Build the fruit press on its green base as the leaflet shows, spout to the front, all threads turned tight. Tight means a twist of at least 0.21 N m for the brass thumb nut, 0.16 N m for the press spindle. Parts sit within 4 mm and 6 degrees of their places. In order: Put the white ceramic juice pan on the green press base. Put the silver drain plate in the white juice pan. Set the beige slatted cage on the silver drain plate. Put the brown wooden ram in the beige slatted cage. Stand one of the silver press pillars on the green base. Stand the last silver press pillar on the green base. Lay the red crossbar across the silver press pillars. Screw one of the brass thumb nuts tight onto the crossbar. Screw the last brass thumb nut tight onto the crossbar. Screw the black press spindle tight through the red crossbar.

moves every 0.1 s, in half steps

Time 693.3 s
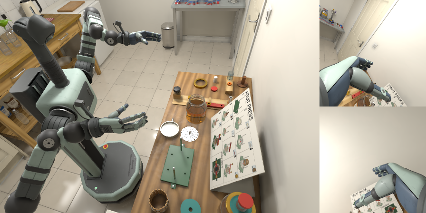C548 R467610352572509569569477431081t513490603i518589604m503590605r489590602e375646295 L481605456581509441443486419080t513510603i518411604m503411605r489410602e396591515

R497498501 L497498501
B500501497
B502504490
R497498503 L497500503 B503509481
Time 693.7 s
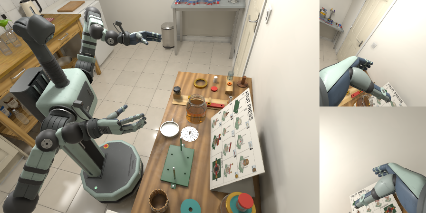C548 R467610351573509568568477430081t513490603i518589604m503590605r489590602e374646295 L482605455580509440442486420080t513510603i518411604m503411605r489410602e397591515

B505513471
B506517462
B508521454
B510525446
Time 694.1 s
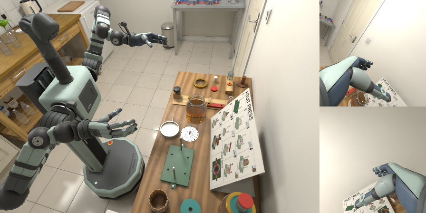C548 R460610345581509558558477422081t513490603i518589604m503590605r489590602e363646301 L488605447571509430432486428080t513510603i518411604m503411605r489410602e410592517

B511527439
B512529433
B513532428
B514534425
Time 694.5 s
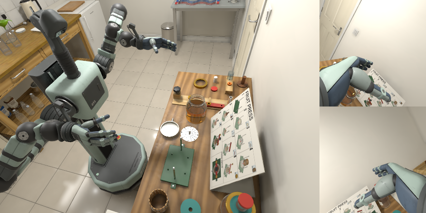C548 R448611338591509540541477412081t513490603i518589604m503590605r489590602e344646315 L497605431555509417418486444080t513510603i518411604m503411605r489410602e434591517

B515534422
B515535420
B515535419
B515535421
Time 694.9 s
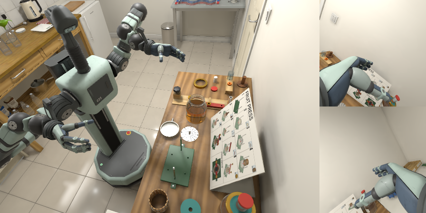C548 R432610333598509516518477404081t513490603i518589604m503590605r489590602e326646336 L502605411533509406407486466080t513510603i518411604m503411605r489410602e462591509

B514534424
B513532427
B513530431
B512528436
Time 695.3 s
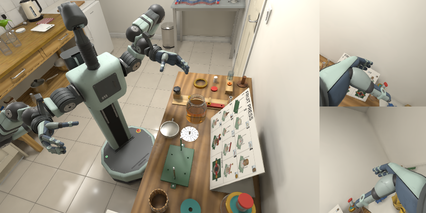C548 R417610332599509494496477403081t513490603i518589604m503590605r489590602e314646358 L503605393512509401402486487080t513510603i518411604m503411605r489410602e485591497

B510525443
B509522450
B507519458
B505515466
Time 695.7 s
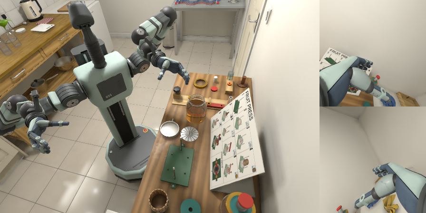C548 R407610333597509480482477404081t513490603i518589604m503590605r489590602e309646375 L501605381497509400401486501080t513510603i518411604m503411605r489410602e500591486

B504511476
B503507486
hold
hold
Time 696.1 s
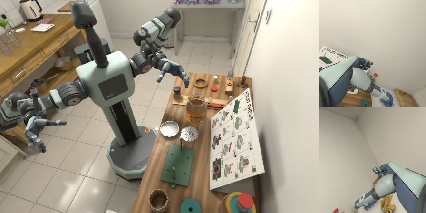C548 R405610334597509476479477405081t513490603i518589604m503590605r489590602e308646381 L501605378494509401401486505080t513510603i518411604m503411605r489410602e504591482

hold
hold
hold
hold
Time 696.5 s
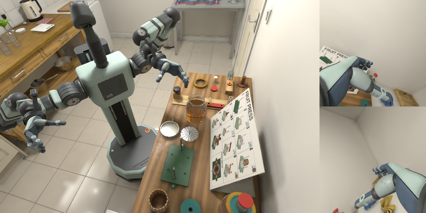C548 R405610334597509476479477405081t513490603i518589604m503590605r489590602e308646381 L500605378494509401401486505080t513510603i518411604m503411605r489410602e504591482

hold
Lr500502500
Li501500500m501500500r500521501
Li502500500r501546487
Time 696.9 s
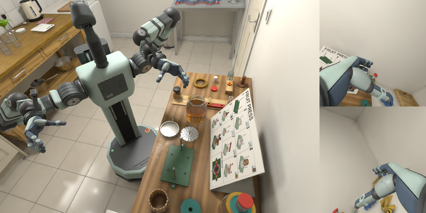C548 R405610334597509476479477405081t513490603i518589604m503590605r489590602e308646381 L500605378494509401401486505080t513510603i518411604m504411605r489422603e504591482

Lm502500500r502550465
Lr502534455
hold
hold
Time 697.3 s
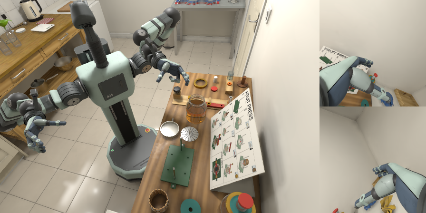C548 R405610334597509476479477405081t513490603i518589604m503590605r489590602e308646381 L500605378494509401401486505080t513511603i520411604m505411605r492466559e504591482

Lr500500495
L501500504t500498501i500505501m500502500
L501506504501504496500t500495501i500508501m500506500
L498514506503508492500t500492501i500510501m500509500
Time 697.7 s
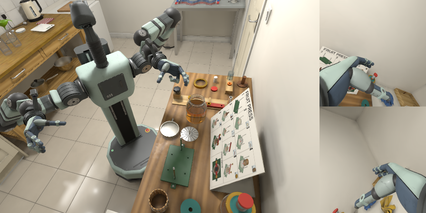C548 R405610334597509476479477405081t513490603i518589604m503590605r489590602e308646381 L500606378492510401401488507078t513507604i520418605m505414605r492466556e505592482

L497528508505516487500t500490501i500510500m500510500
L496540511506522483500t500489500i500511500m500511500e555552519
L497548514507526479500t500489500i500511500m500511500e567572521
L498552512508528477500t500489500i500511500m500511500
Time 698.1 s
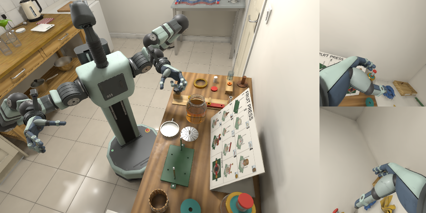C548 R405610334597509476479477405081t513490603i518589604m503590605r489590602e308646381 L499614380479515403402499521055t513496605i520429606m505426605r492466556e515602486

L496552511508530477500t500489500i500511500m500511500
L494552511509530475500t500489500i500505500m500511500
L494552513509528475500t500491500i500505500m500505500
L492552512509528475500t500497500m500505500
